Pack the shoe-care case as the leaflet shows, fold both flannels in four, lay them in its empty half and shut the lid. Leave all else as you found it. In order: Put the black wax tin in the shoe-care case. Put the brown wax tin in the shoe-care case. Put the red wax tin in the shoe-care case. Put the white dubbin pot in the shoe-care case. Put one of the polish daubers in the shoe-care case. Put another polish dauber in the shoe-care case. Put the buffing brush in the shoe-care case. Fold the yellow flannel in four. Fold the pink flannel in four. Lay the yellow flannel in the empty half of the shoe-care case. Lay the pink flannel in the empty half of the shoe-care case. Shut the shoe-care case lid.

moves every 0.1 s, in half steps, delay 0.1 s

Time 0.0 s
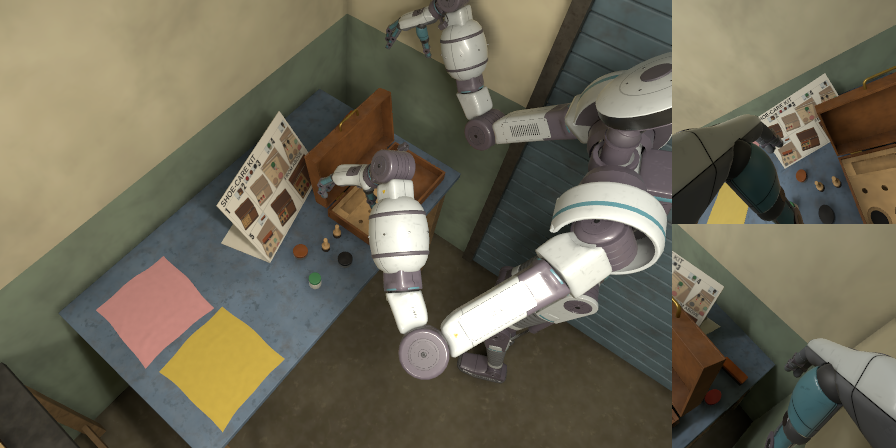C559 R558817619501600500407501538119t521486652i530630654m506630655e623846551 L504814460500600500593500463119t521513652i530370654m506370654e545804345

hold
L499510498500504500500t500497501i500503501m500504500
L498528496500512500500t500493501i500507501m500507500
L497554493500520500500t500490501i500510501m500510500
L496574491500528500500t500489500i500511500m500511500
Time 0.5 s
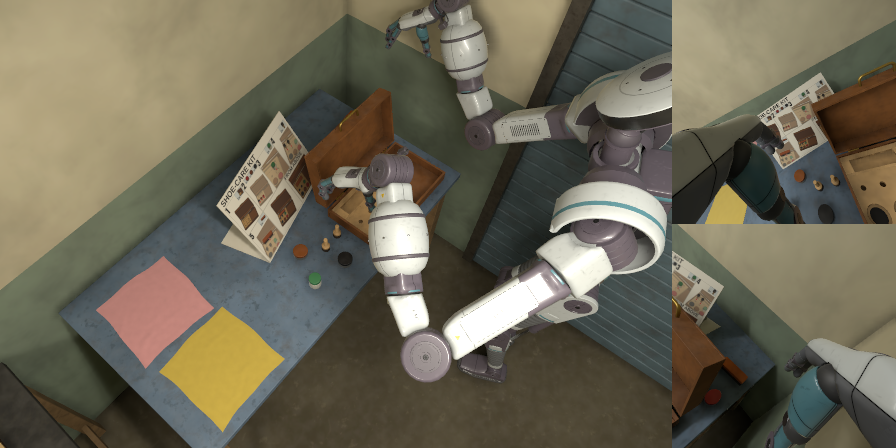C559 R558817619501600500407501538119t521486652i530630654m506630655e623846551 L504816460500600500591500459117t522511653i530374655m506373654e546805344

L495586489500534500500t500490500i500510500m500511500
L494590487502538499500t500490500i500510500m500511500
L497590488503538501500t500489500i500510500m500511500
L497592488503536501500t500488500i500511500m500511500
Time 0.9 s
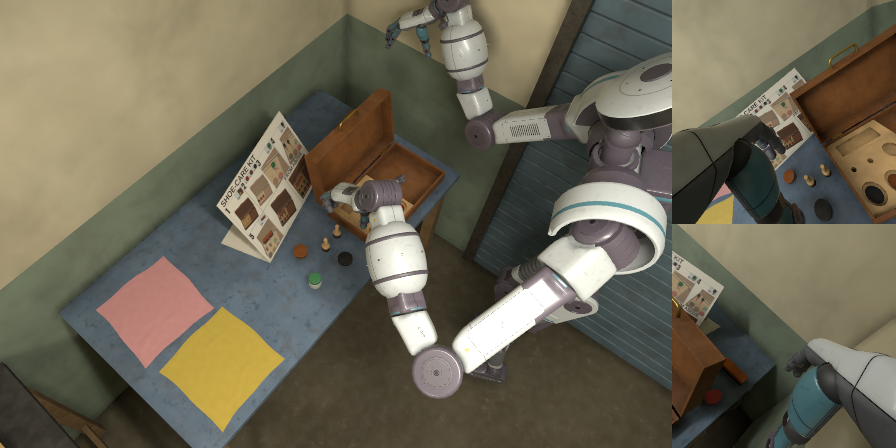C559 R558817619501600500407501538119t521486652i530630654m506630655e623846551 L503835457500600499577499436087t522496653i530389655m506389654e553809335

L495592489502536499500t500488500i500511500m500511500e526508471
L495592489500536500500t500496500i500502500m500501500e522506475
L495592489500536500500t500486499i500508499m500505499
L497592488502538499500t500501500i500502500m500502500
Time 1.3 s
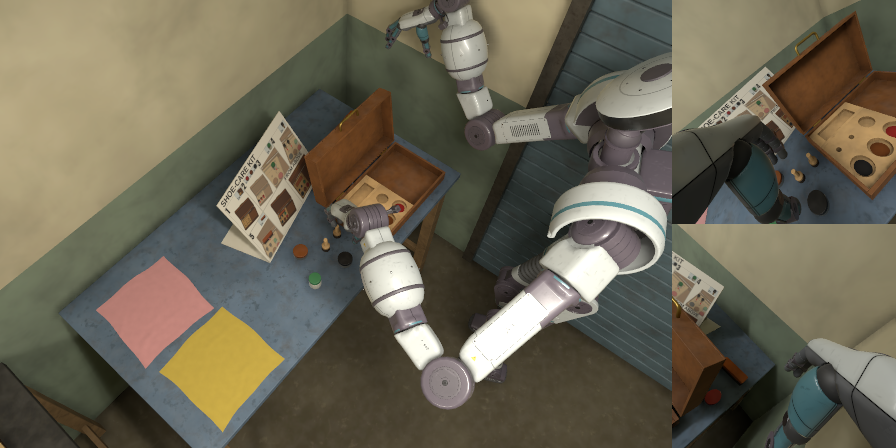C559 R558817619501600500407501538119t521486652i530630654m506630655e623846551 L503854455500600499558499418066t522485653i530399655m506398654e559811329

L494590487502538499500t500501500i500501500m500501500
L495590489503536501500t500503500i500499500m500502500
L496588491500534500500
L496582491500532500500t500499500m500502500
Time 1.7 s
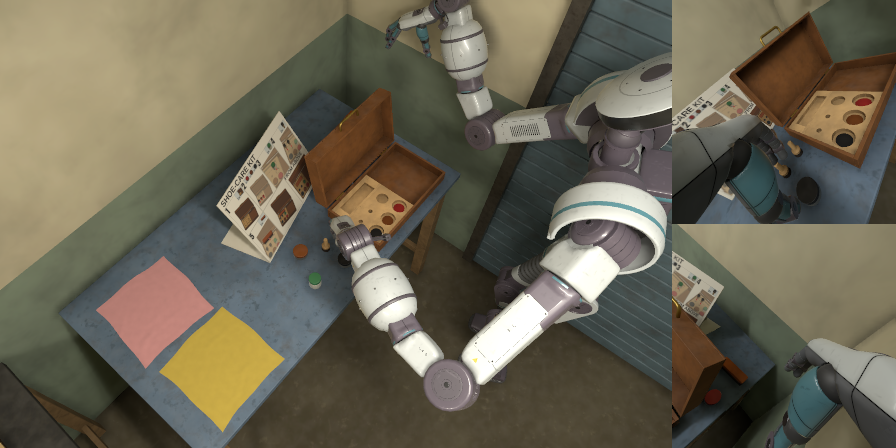C559 R558817619501600500407501538119t521486652i530630654m506630655e623846551 L502873452500600500534500406062t522483653i530401655m506400654e562814328

L497560493500524500500
L498540495500516500500
L499518498
L499508498500502500500
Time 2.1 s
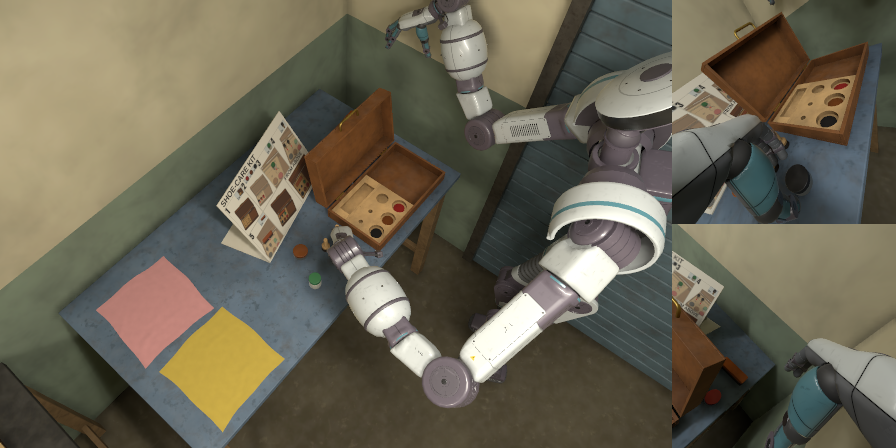C559 R558817619501600500407501538119t521486652i530630654m506630655e623846551 L501885451500600500518500402060t522482653i530402654m506402654e562818330

L502502499
hold
hold
L503508507
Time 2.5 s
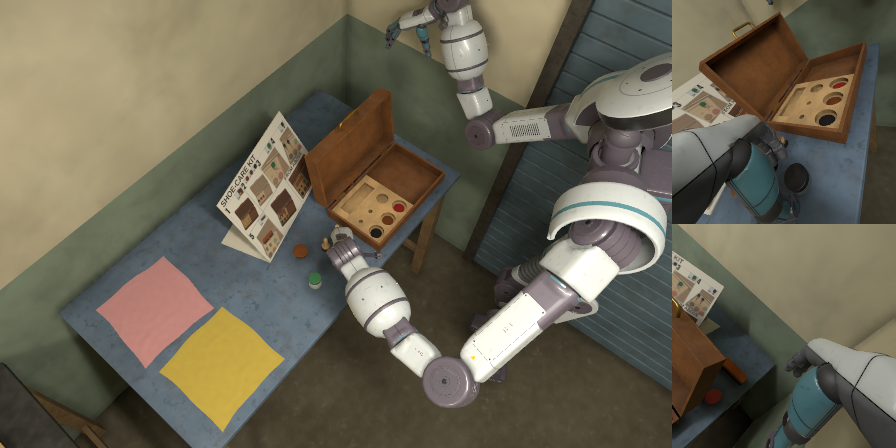C559 R558817619501600500407501538119t521486652i530630654m506630655e623846551 L501885451500600500518500402060t522482653i530402654m506402654e562818331

L509520516
L513532518
L508536514
L503534507
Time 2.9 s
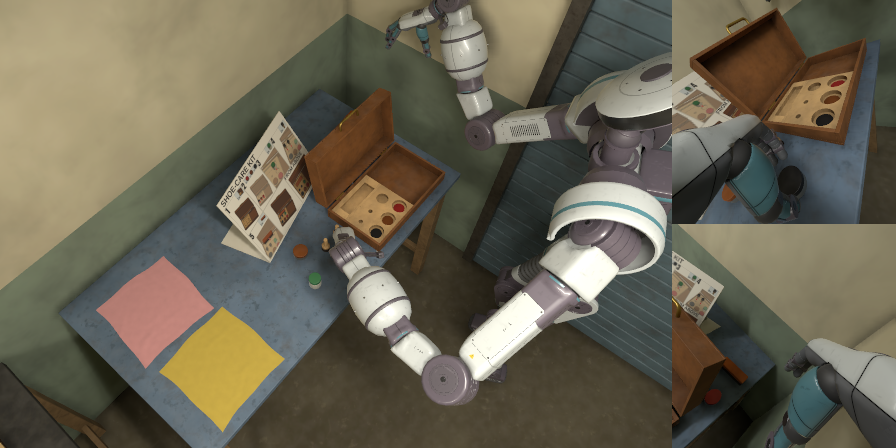C559 R558817619501600500407501538119t521486652i530630654m506630655e623846551 L503890454500600500518500402060t522482653i530402654m506402654e562821332

L501532502
L500524500
hold
hold
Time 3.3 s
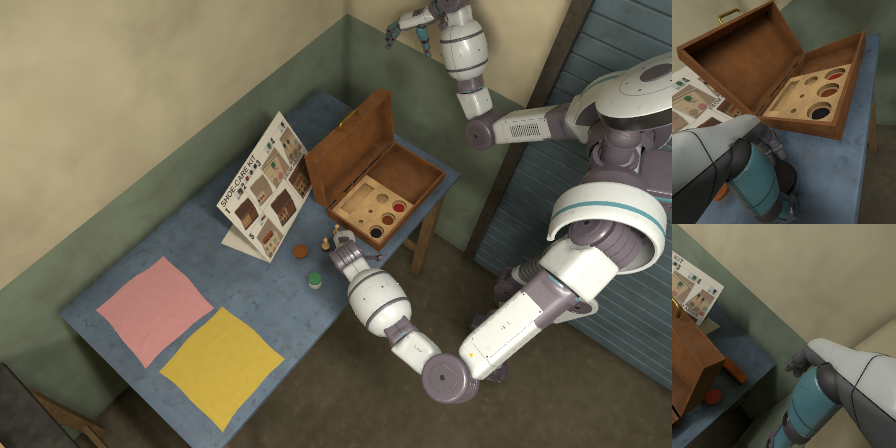C559 R558817619501600500407501538119t521486652i530630654m506630655e623846551 L503896454500600500518500402060t522482653i530402654m506402654e563824334

L500500500
Lt500496500i500504500m500503500
Lt500495500i500505500m500505500
hold
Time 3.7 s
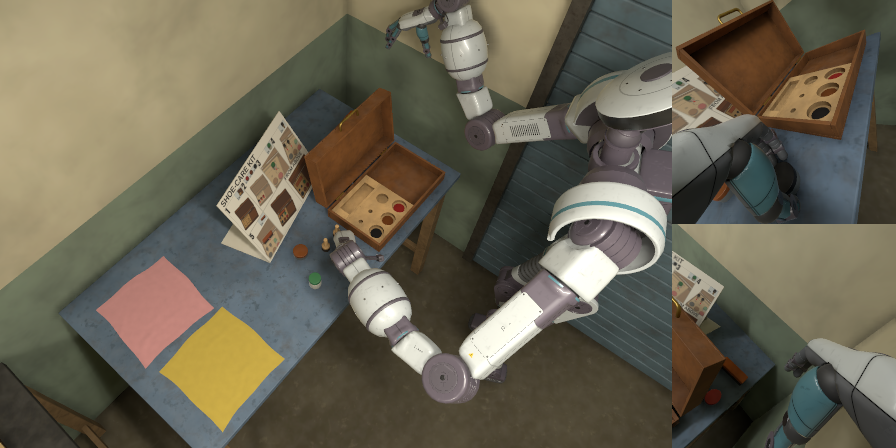C559 R558817619501600500407501538119t521486652i530630654m506630655e623846551 L503896454500600500518500402057t522481653i530403654m506403654e563824334

Lt500496500i500505500m500505500
Lt500497500i500505500m500505500
Lt500497500
Lt500496500i500504500m500504500
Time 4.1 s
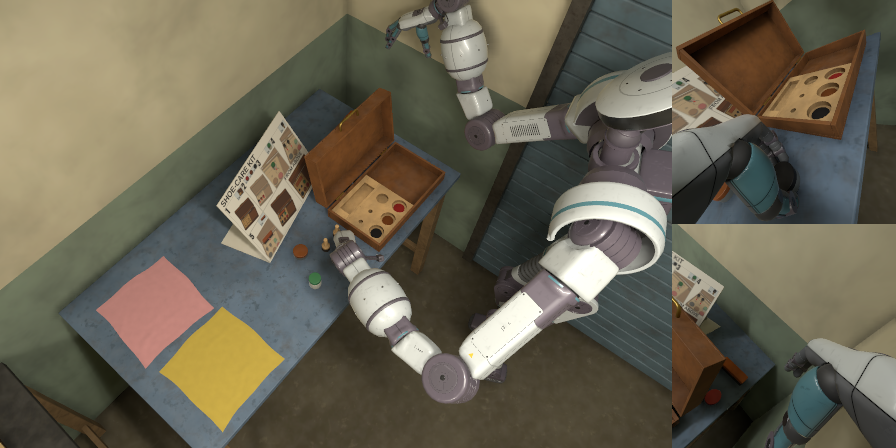C559 R558817619501600500407501538119t521486652i530630654m506630655e623846551 L503896454500600500518500402047t522477653i530410654m506409654e563824334

Lt500501500i500505500m500499500
Lt500498500i500501500m500501500
Lt500494499i500502499
Lt500489498i500503499m500503499
Li500505499
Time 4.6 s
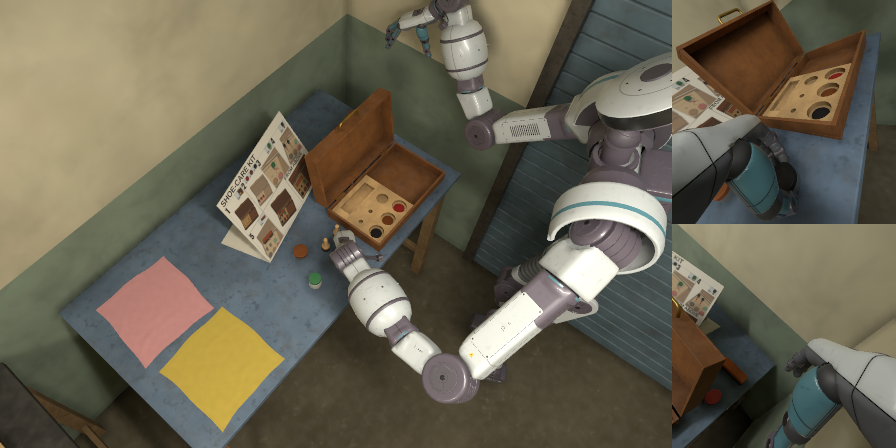C559 R558817619501600500407501538119t521486652i530630654m506630655e623846551 L503896454500600500518500402046t522477653i530411655m506410654e563824334

L501478502i500506499m500504499
L502446504e489474490
L514422520500502500500
L531422543500506500500
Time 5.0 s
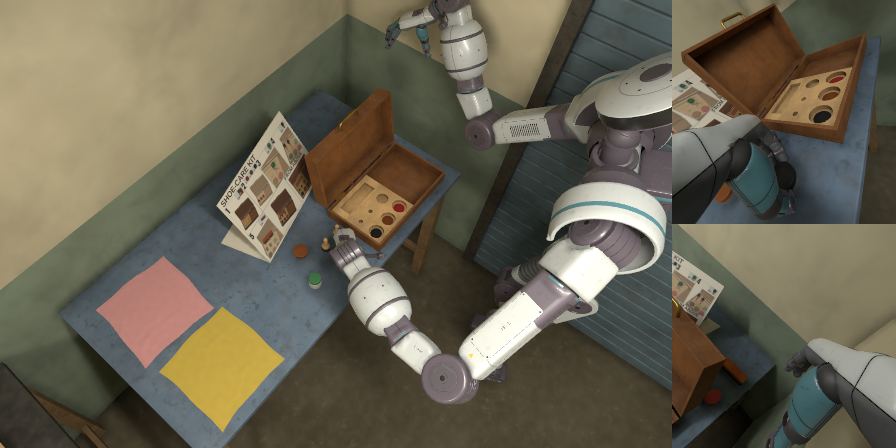C559 R558817619501600500407501538119t521486652i530630654m506630655e623846551 L503893454500600500518500402044t522475653i530411654m506410654e562821333

L554436561500506500500
L568448568500504500500
L580468569
L587488570500502500500
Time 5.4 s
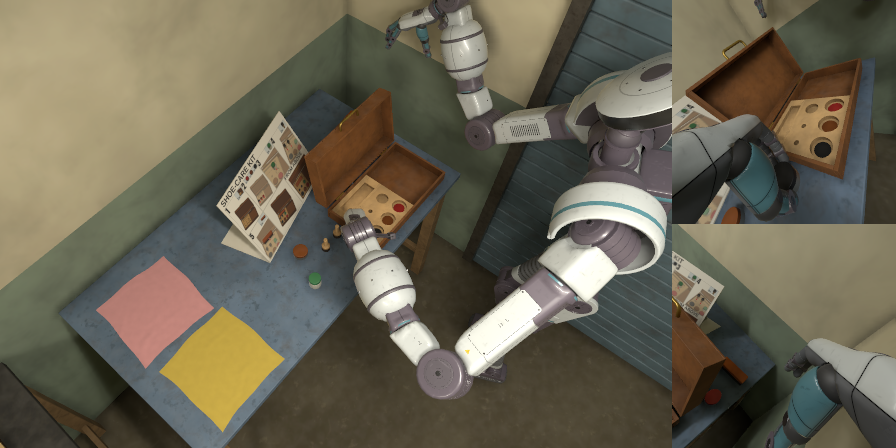C559 R558817619501600500407501538119t521486652i530630654m506630655e623846551 L511878464500600500515500401044t521475653i530411654m506410654e559820336

L577510559
L557528542
L530528524
hold
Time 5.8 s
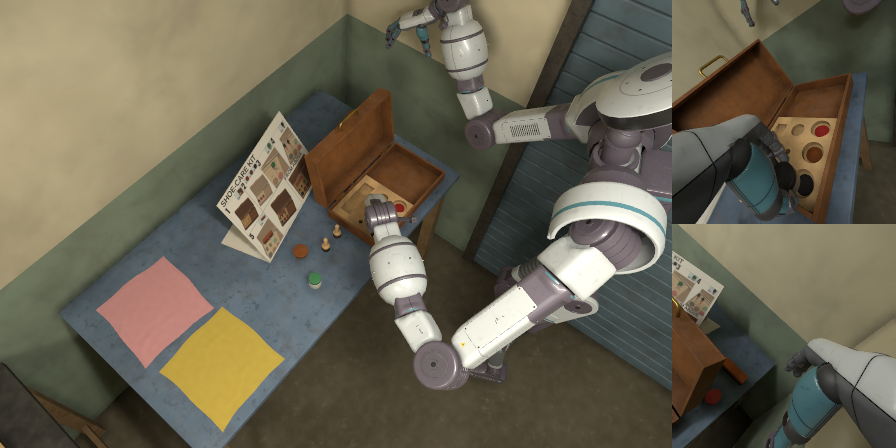C559 R558817619501600500407501538119t521486652i530630654m506630655e623846551 L528878478499600500514500401044t521475653i530411654m506410654e559826343

L501502502
hold
hold
hold
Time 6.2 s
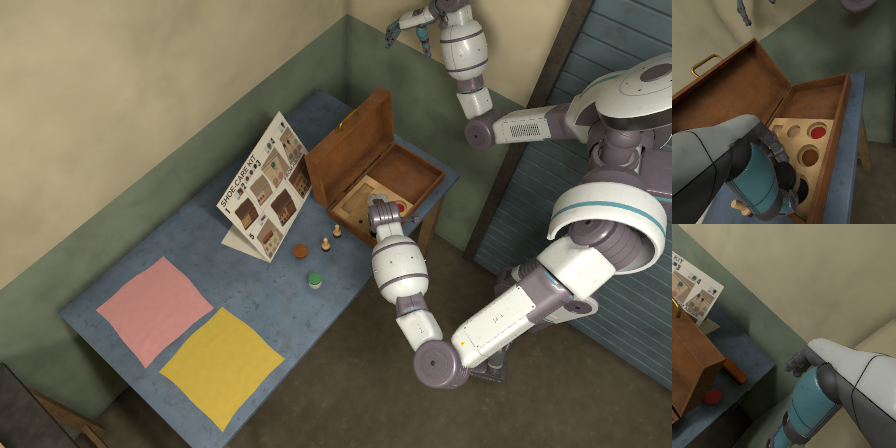C559 R558817619501600500407501538119t521486652i530630654m506630655e623845551 L530880479500600500514500401044t521475653i530411654m506410654e560827344

L501516497
L505534496
L505538496
L502526499t501491499
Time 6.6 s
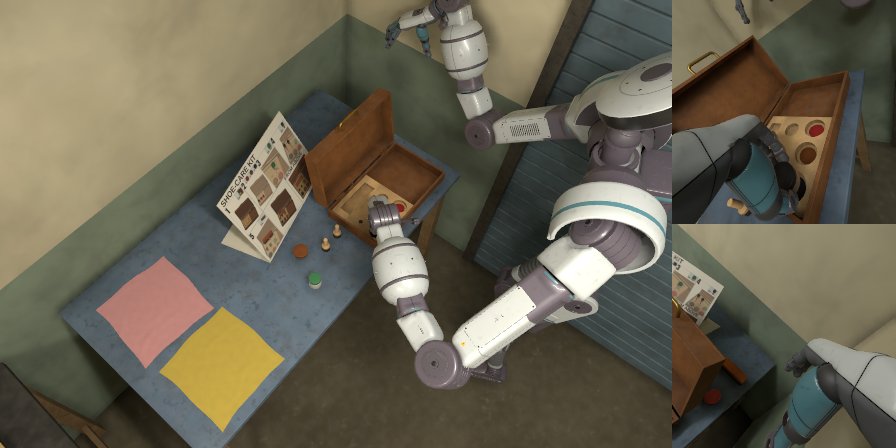C559 R558817619501600500407501538119t521486652i530630654m506630655e623846551 L530883479500600500514500401044t521475653i530411654m506410654e561829344

L500520500
L502522499
hold
hold
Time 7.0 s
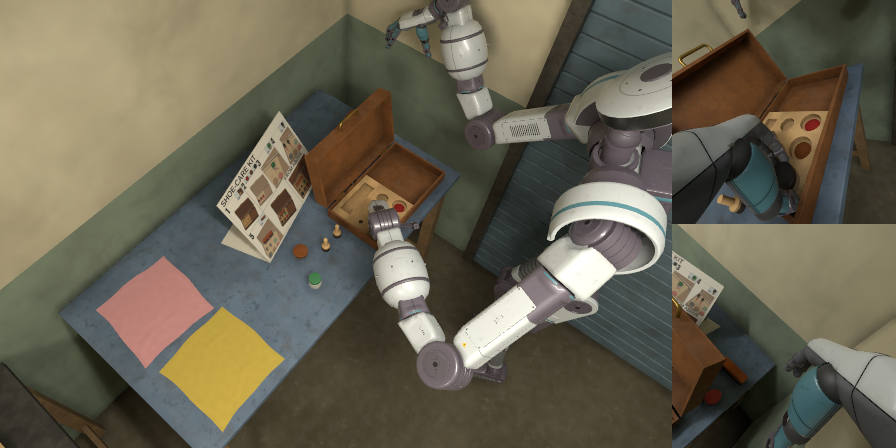C559 R558817619501600500407501538119t521486652i530630654m506630655e623846551 L530888478500600500514500401044t521475653i530411654m506410654e562830344

L500502500
hold
Lt501494499i500504499m500503499
Lt500498500i500502500m500501500
Lt500501500i500499500m500499500
hold
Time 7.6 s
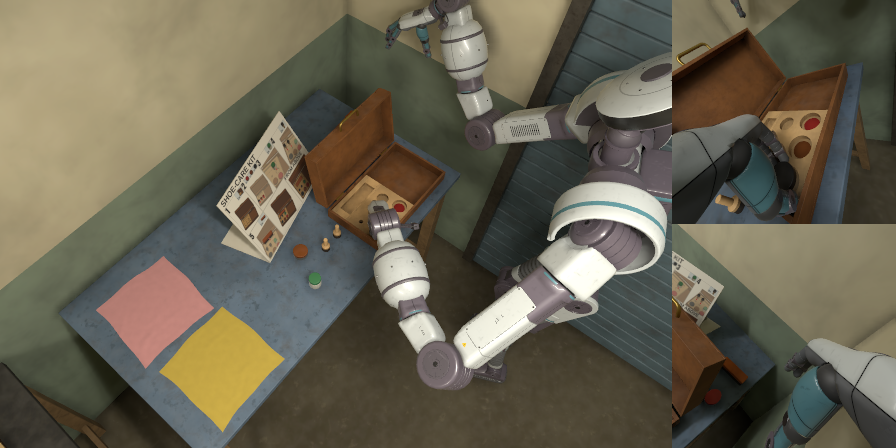C559 R558817619501600500407501538119t521486652i530630654m506630655e623846551 L531889479500600500514500401044t522475653i530411654m506410654e562830344

Lt500501500i500499500m500499500
Lt500502500i500499500m500499500
Lt500504500i500497500m500497500
Lt500506500i500496500m500496500
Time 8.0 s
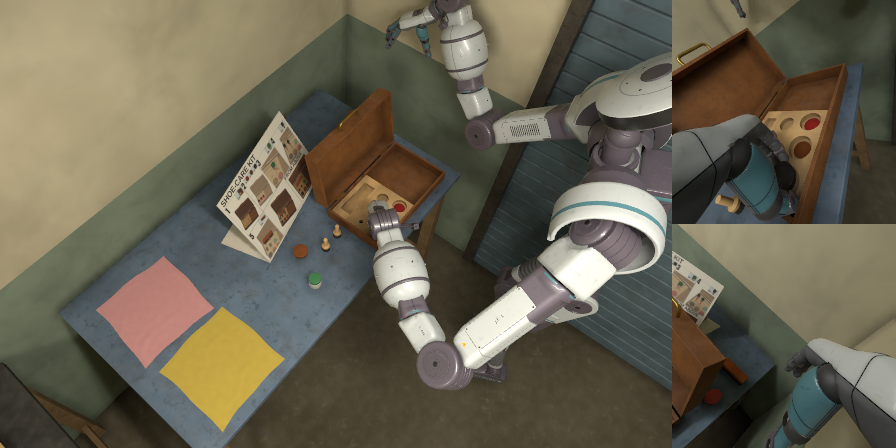C559 R558817619501600500407501538119t521486652i530630654m506630655e623846551 L531889479500600500514500401046t521475653i530409654m506408655e562831344

Lt500507500i500495500m500496500
Lt500507500m500498500
L499498498t500507500
L498472496
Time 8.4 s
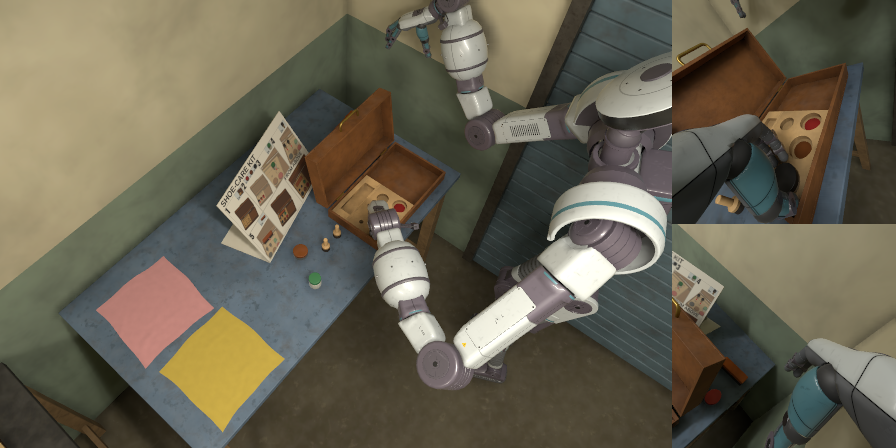C559 R558817619501600500407501538119t521486652i530630654m506630655e623846551 L531889479500600500514500401053t521478652i530405654m506404655e562831344

L492444497i499500500
L464434492t501502501i500501500e474464496
L434446486499498498500t501497501
L408468480
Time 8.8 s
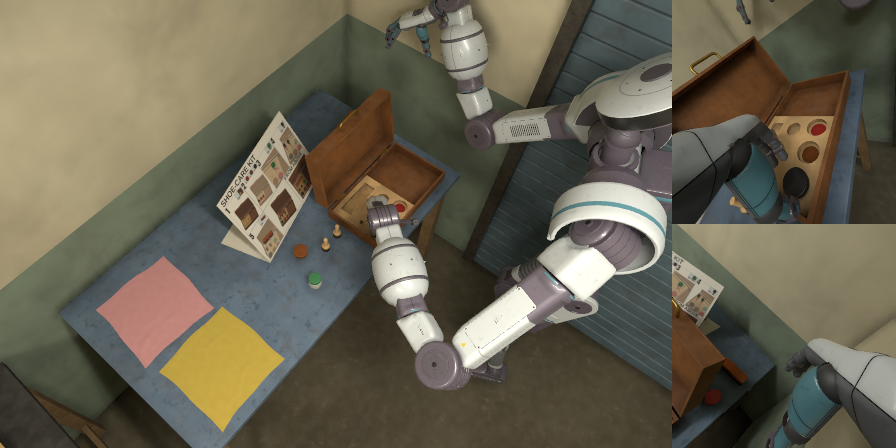C559 R558817619501600500407501538119t521486652i530630654m506630655e623845551 L529882478499600500514500401059t521483653i530404654m506404655e560827343

L399486480t500497500i500499500
L395498477500498500500
L396502475
L399508471
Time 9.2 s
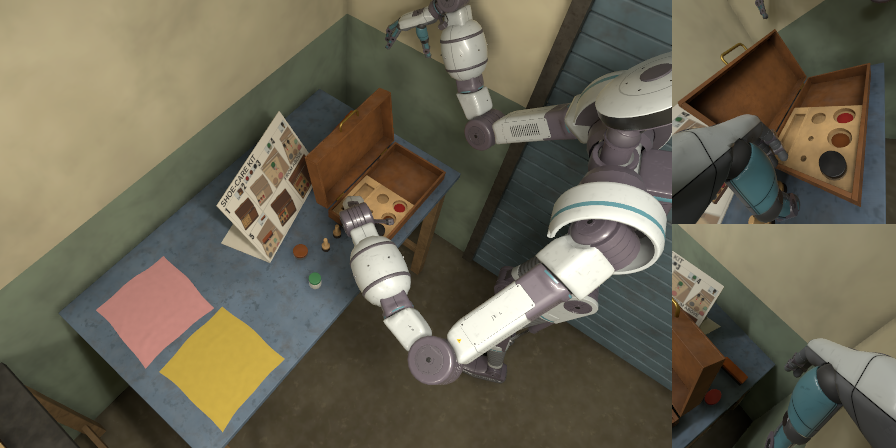C559 R558817619501600500407501538119t521486652i530630654m506630655e623846551 L507876474500600500515500401055t522480653i530404654m506404655e555822345

L401516470500498500500
L400520468501496502500
L401522466
L403526465
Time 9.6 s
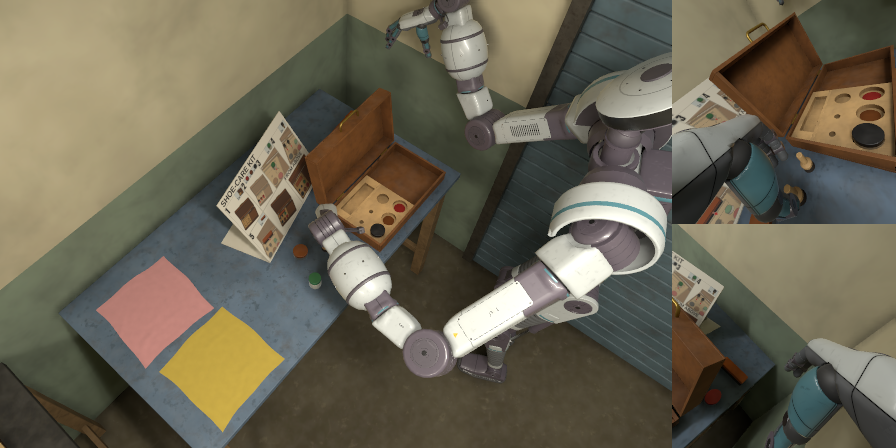C559 R558817619501600500407501538119t521486652i530630654m506630655e623846551 L486878467501600500517500401056t522480653i530404654m506404655e552820350

L408528467
L421524472498498501500
L442518478
L467510486
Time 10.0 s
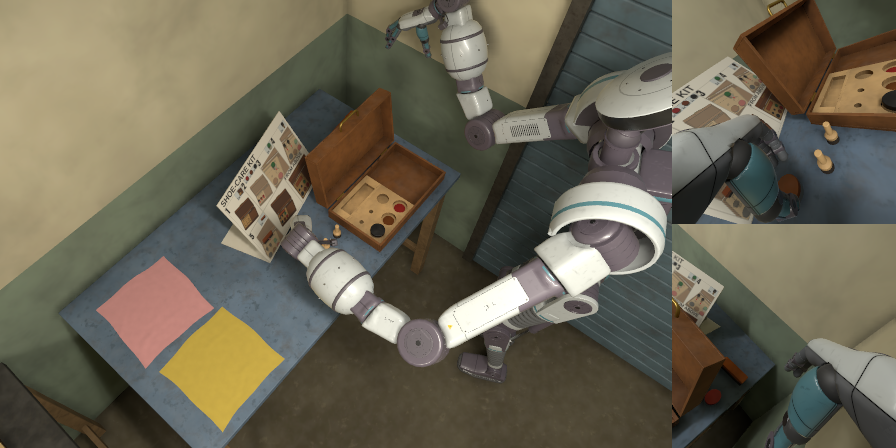C559 R558817619501600500407501538119t521486652i530630654m506630655e623846551 L467884460501600501518500402056t521480653i530404654m506404655e548820357

hold
hold
hold
L507514510t500502500i500498500m500498500e499500503
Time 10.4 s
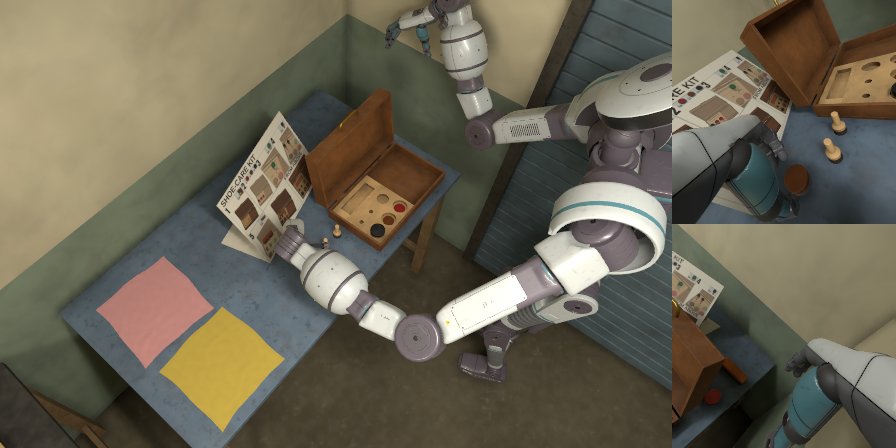C559 R558817619501600500407501538119t521486652i530630654m506630655e623846551 L463885459500600500518500402056t521480653i530404654m506404655e547820359

L510528517m500497500
L510536517
L505536511m500499500
L502534504
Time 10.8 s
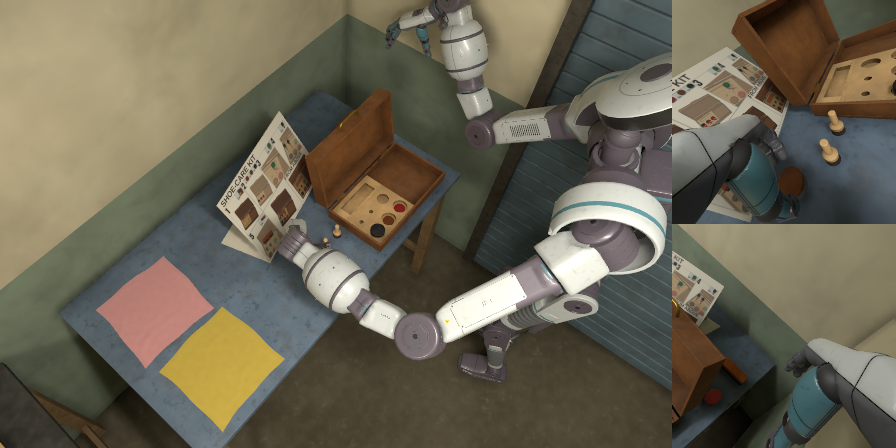C559 R558817619501600500407501538119t521486652i530630654m506630655e623846551 L465890461500600500518500402059t521482653i530402654m506402655e548821361

L500532500
L500520500
hold
hold
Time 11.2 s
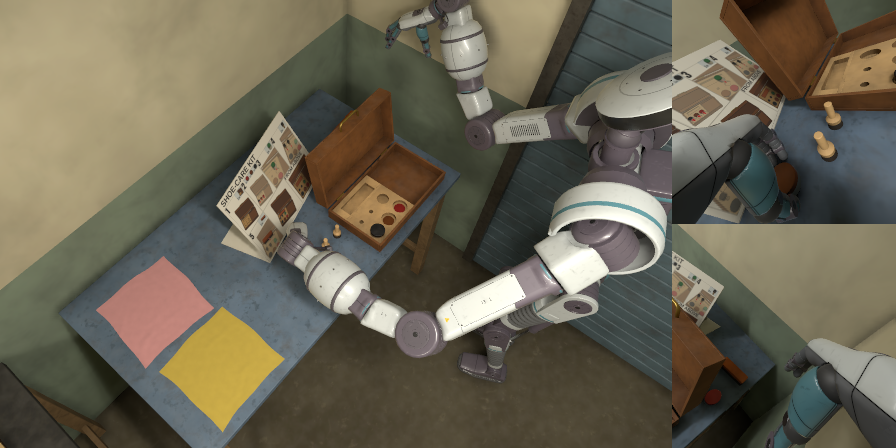C559 R558817619501600500407501538119t521486652i530630654m506630655e623846551 L465896462500600500518500402059t521482653i530402654m506402655e549824363

hold
Rt500501501i500499501m500498500 Lt500498500i500501500m500502500
Rt500505501i500495501m500495500 Lt500495500i500505500m500505500
Rt500508501i500492501m500492500 Lt500495500m500505500
Rt500511501i500491500m500490500 Lt500495500i500505500m500505500
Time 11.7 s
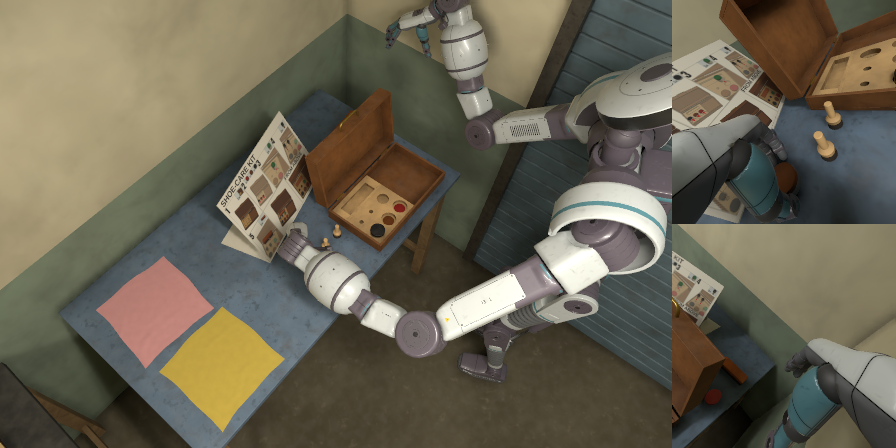C559 R558817619501600500407501538119t521487652i530627654m506628654e623846551 L465896462500600500518500402056t521480653i530403654m506404655e549824363

Rt500512501i500495499m500489500 Lt500496500i500505500m500505500
Ri500497498m500489500 Lt500496500m500505500
Ri500496499m500489500 Lt500496500i500504500m500505500
Rt500501498i500493499m500489500 Lt500499500i499500500m500501500
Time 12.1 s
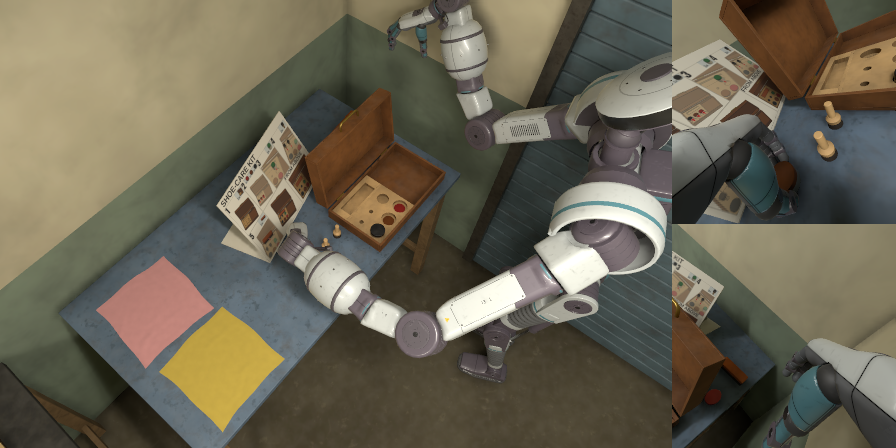C559 R558817619501600500407501538093t522502655i530616655m506615654e623846551 L465896462500600500518500402046t522476653i530410654m506409655e549824363

Rt500504499i500490500m500488500 Lt500496499i500502500m500501499
Rt500508500i500489500m500490500 Lt500492499i500504500m500502499
Rt500510500i500489500m500495500 Lt500490498i500505499m500503499
Rt500511500i500495500m500497500
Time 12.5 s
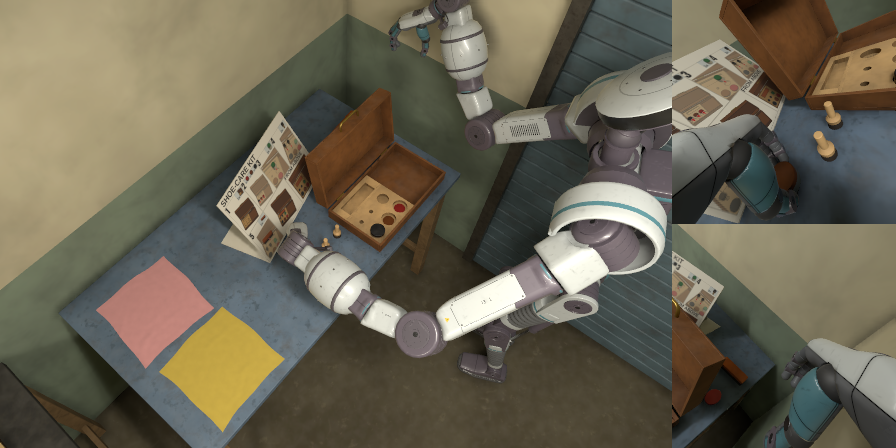C559 R558817619501600500407501538077t522506653i530606655m506601655e623846551 L465896462500600500518500402045t522475653i530410655m506410655e549824363

Ri500496500 Lt500490499i500506499m500505499
Rt500501500i500498500m500497500
Ri500499500m500499500
Rt500502500i500499500
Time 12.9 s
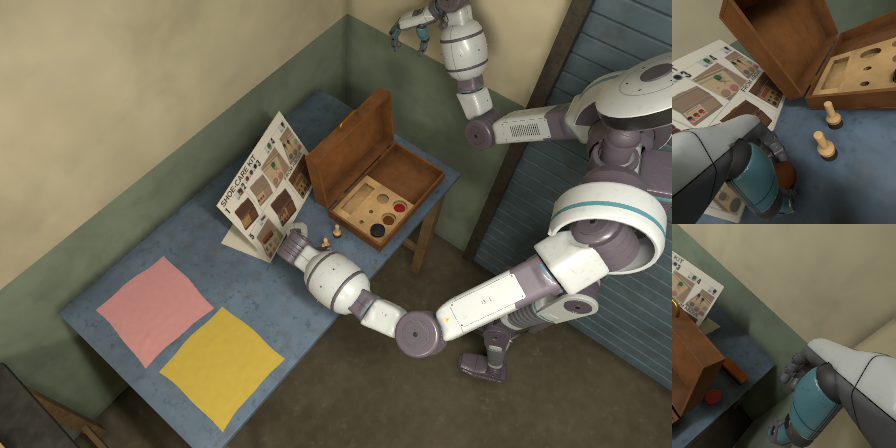C559 R558817619501600500407501538062t522515653i530599655m506598655e623846551 L465896462500600500518500402044t521475653i530411655m505410655e549824363

R497502499i500498500m500499500 L502494499
R487514495498496501500t500501500i500499500m500501500e516506506 L505470502
R473530488496490502500t500501500m500501500e526512510 L511440506
R459550481496486502500m500501500e521516497 L524416513500504500500
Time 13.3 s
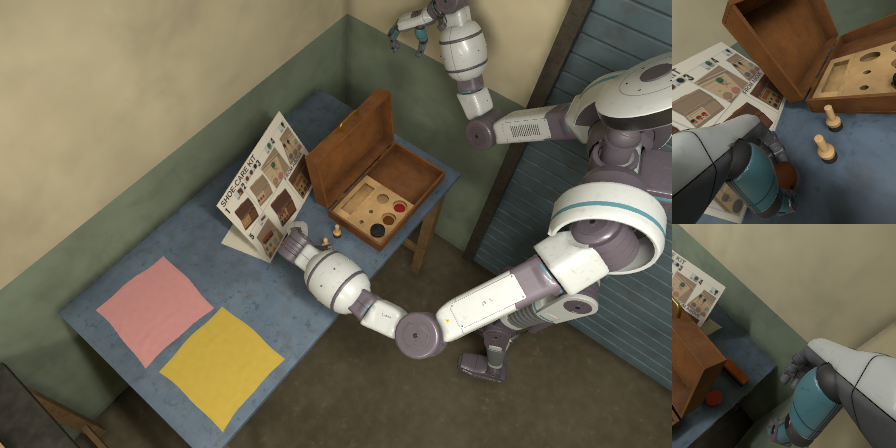C559 R556819618501600499407501536060t522517654i530598655m506598655e624846551 L465892462500600500518500402044t521475654i530411655m505410655e549823362

R450566477494482501500e504516480 L540410521500506500500
R441568472493480503500e510516489 L552408527500506500500
R438568471493480503500e520512500 L560416530500508500500
R439572473493480503500e514512496 L569428532499508498500
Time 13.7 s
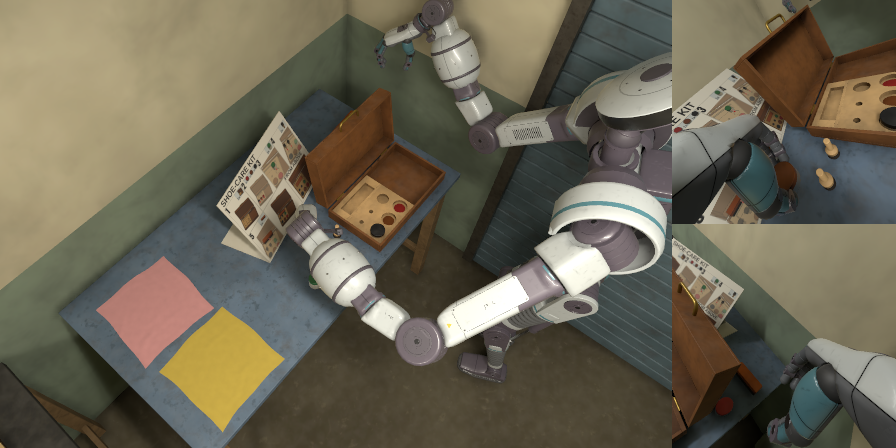C559 R546830613500600496403501525060t522517653i530598655m506598655e627849550 L473875466499600500515500401044t521475654i530411655m505410655e547818356

R441568476493480503500e496506486 L577436535501508497500
R443568475493480503500 L586468536501508497500
R445560476495482504500e500502496 L592500538
R458546480495486504500e515500513 L596524538499504498500
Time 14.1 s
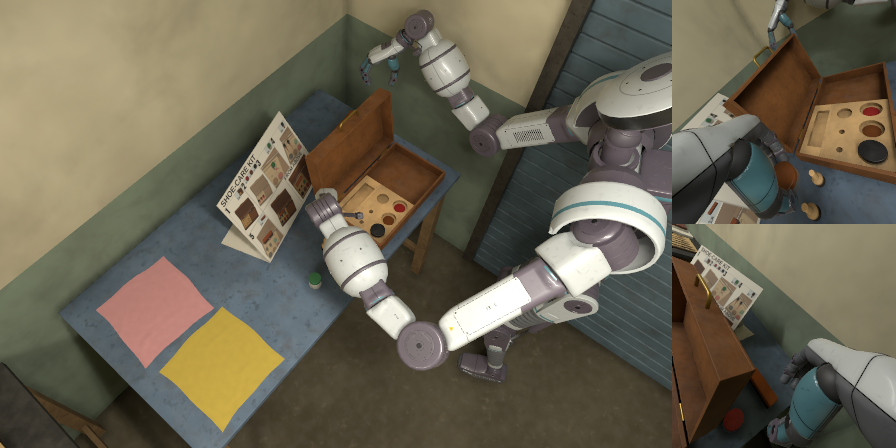C559 R533846607500599490400501509060t522517653i530598655m506598655e627850548 L491864474499600500509500400044t521475654i530411655m505410655e547815352

R475528489497492503500e513500514 L595532536
R489514496499496503500 L597534535502502499500
L600528536
L600520536
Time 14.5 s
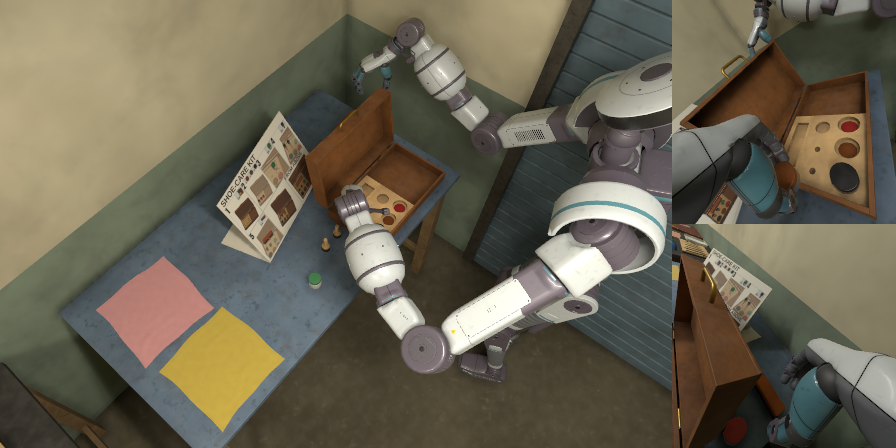C559 R528852605500599488400500503060t522517653i530598655m506598655e629850550 L509869480500600500508500400044t521475654i530411655m505410655e551820351

R500498500500500500500 L600520536
L600522536e512526512
L593524535
L571532527
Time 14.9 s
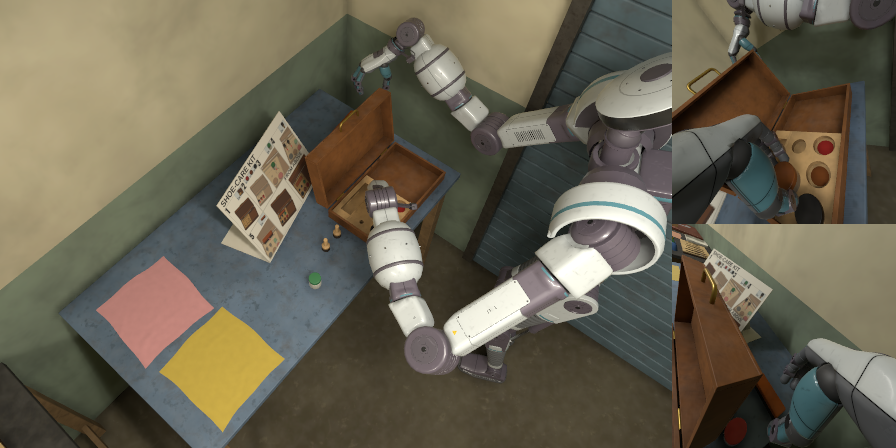C559 R528852605500599488400500503060t522517653i530598655m506598655e629850550 L532874489500600500508500400044t521475654i530411655m505410655e554826352

L548538518
L523528507499502498500
hold
hold
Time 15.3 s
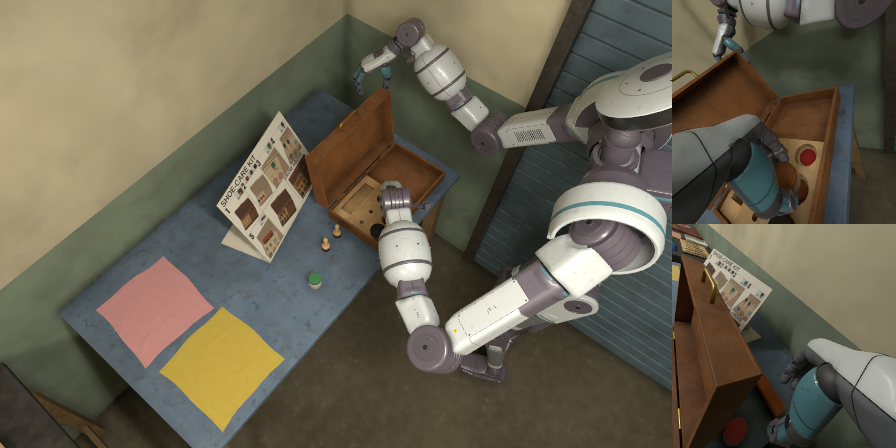C559 R528852605500599488400500503060t522517653i530598655m506598655e629850550 L541880492500600500507500400044t521475654i530411655m505410655e557831355

hold
hold
hold
L503516497
L504532494
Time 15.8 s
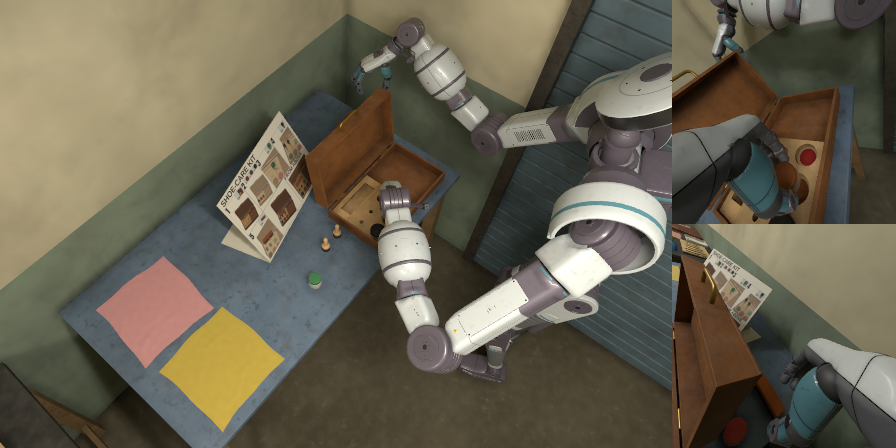C559 R528852605500599488400500503060t522517653i530598655m506598655e629850550 L541880492500600500507500400044t521475654i530411655m505410655e557831355

L504536494
L501524497501500502500
L500520500t501490498
L500520500
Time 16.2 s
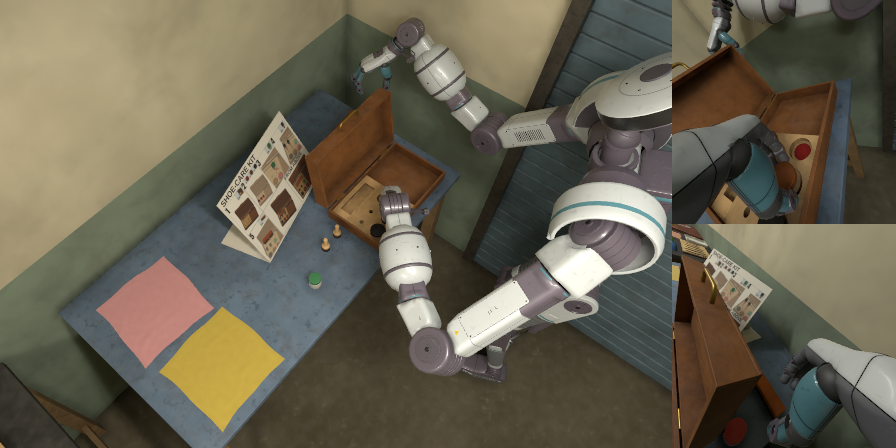C559 R528852605500599488400500503060t522517653i530598655m506598655e629850550 L541886491500600500507500400044t521475654i530411655m505410655e559833354

L502514499
hold
hold
L500502500
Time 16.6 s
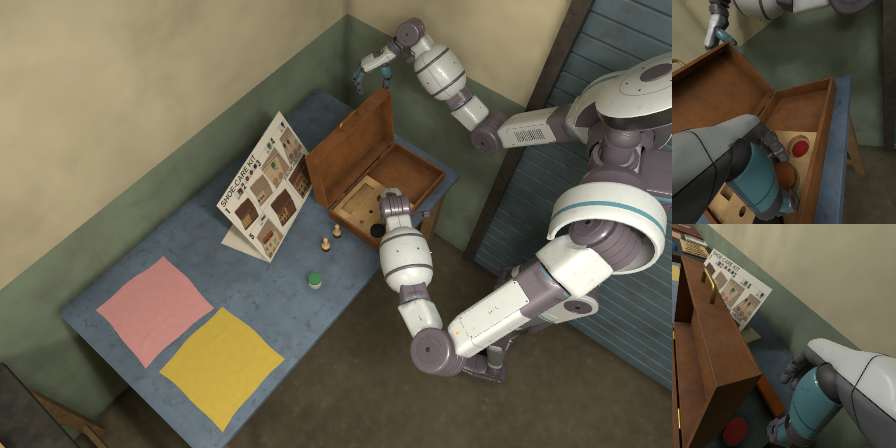C559 R528852605500599488400500503060t522517653i530598655m506598655e629850550 L541889491500600500507500400044t521475653i530411655m505410655e560834354

Lt501493499i500505499m500503499
Lt500497500i500501500m500501500
Lt500501500i500499500m500499500
hold
Lt500501500i500499500m500499500
Lt500501500i500499500m500499500
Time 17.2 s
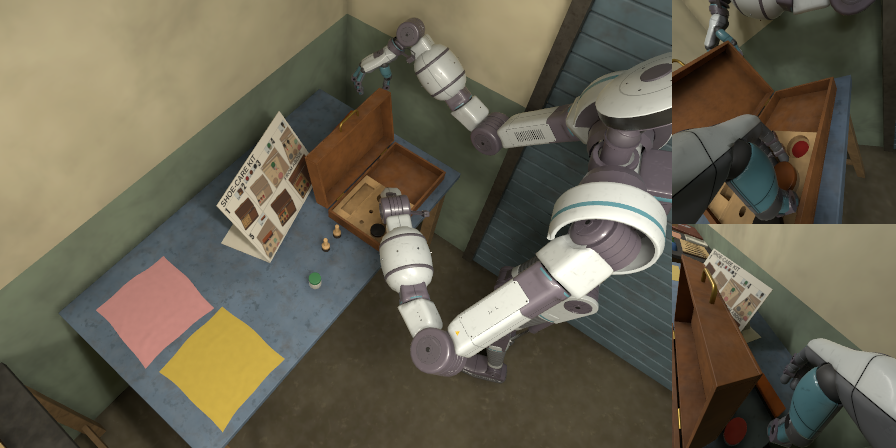C559 R528852605500599488400500503060t522517653i530598655m506598655e629850550 L541889491500600500507500400046t521476653i530410655m505409655e560834354

Lt500503500i500496500m500497500
Lt500506500i500493500m500495500
Lt500506500i500493500
Lt500505500i500494500
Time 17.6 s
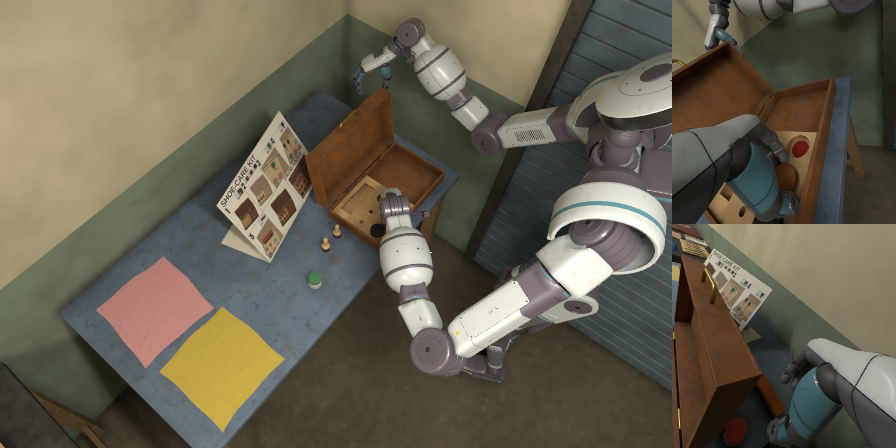C559 R528852605500599488400500503060t522517653i530598655m506598655e629850550 L541889491500600500507500400051t521478653i530407655m505406655e560834354

L500496500t500505500i500498500m501498500
L499474498500498500500i500501500
L497448493500496500500t501504500m501500500
L488438474500490500500t501501500i500502500m500501500
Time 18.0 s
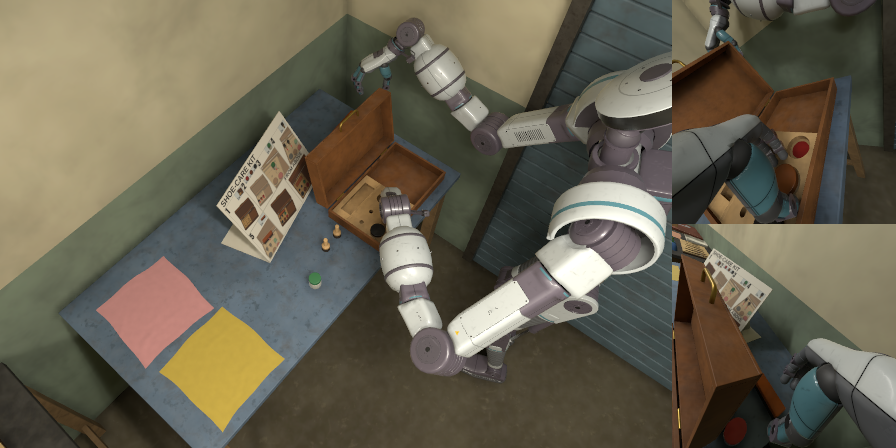C559 R528852605500599488400500503060t522517653i530598655m506598655e629850550 L541887491500600500507500400059t521482653i530402655m506403655e559834354

L480450452500484500500t500497500
L470474428500476500500
L461492414500472500500
L458502407499470498500
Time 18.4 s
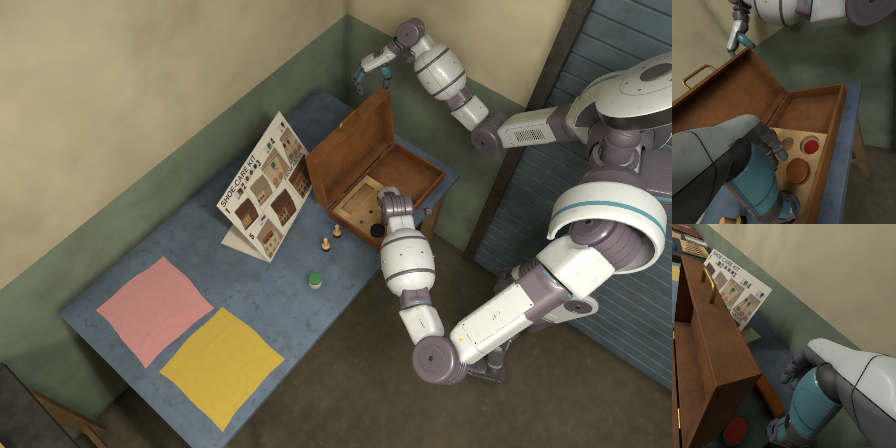C559 R528852605500599488400500503060t522517653i530598655m506598655e629850550 L538877484500600500516500401058t521482653i530404655m506404655e560829345

L458502407500472500500e530464421
L455504406500472500500e531460422
L457504405500472500500e533460428
L457504405500470500500e535462432
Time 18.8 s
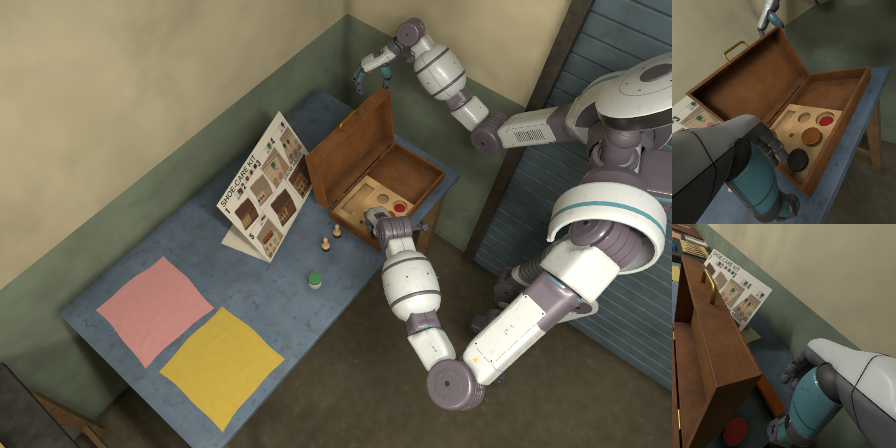C559 R528852605499599488400500503060t522517653i530598655m506598655e629850550 L529877463500600500538500408056t521480653i530404655m506404655e567822328

L457504405500470500500e533460437
L457504405500470500500e533458441
L458504407498472501500e533456446
L460504411498474501500e529456452
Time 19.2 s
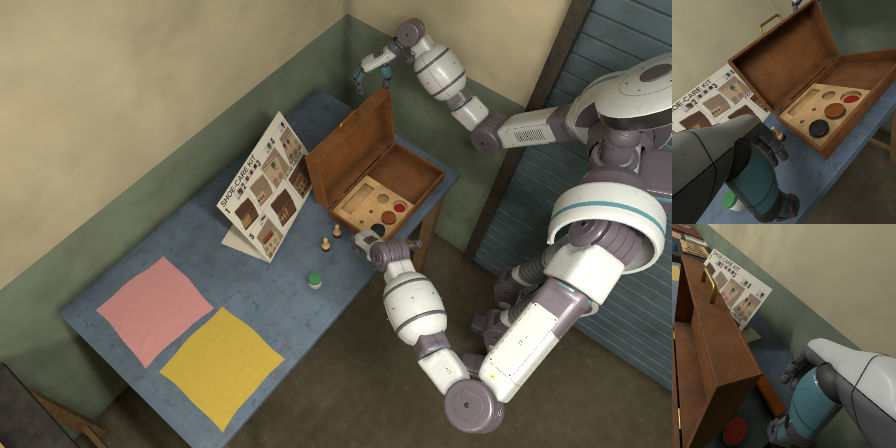C559 R528852605500599488400500503060t522517653i530598655m506598655e629850550 L521878445500600501555500417056t521480653i530404655m506404655e574813314

L463504418500476500500
L473504440500482500500
L483500464498488501500
L493500484498494501500
